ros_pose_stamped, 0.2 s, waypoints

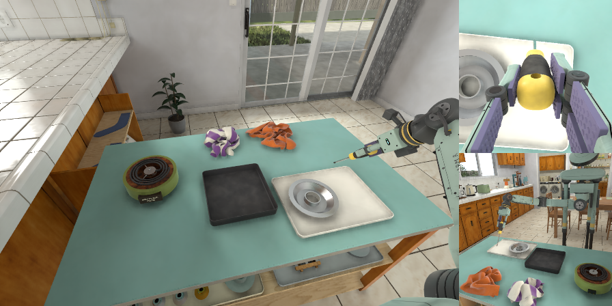R 553 -642 212, 56 -9 -82, -8 -100 5, 31. Base. Head -22 40. Camera 235 -32 642, 71 -29 -64, -37 -93 0
pose: {position: {x: 0.5534, y: -0.6418, z: 0.2116}, orientation: {x: 0.954, y: -0.031, z: 0.297, w: 0.035}}
gripper: {position: 0.0310}
base: {forward: 0.0000, left: 0.0000, turn_left: 0.000}
head: {pan: -0.383, tilt: 0.698}

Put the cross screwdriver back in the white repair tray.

pose: {position: {x: 0.5236, y: -0.6622, z: 0.1316}, orientation: {x: 0.953, y: -0.084, z: 0.291, w: 0.027}}
gripper: {position: 0.0000}
base: {forward: 0.0007, left: 0.0004, turn_left: 0.000}
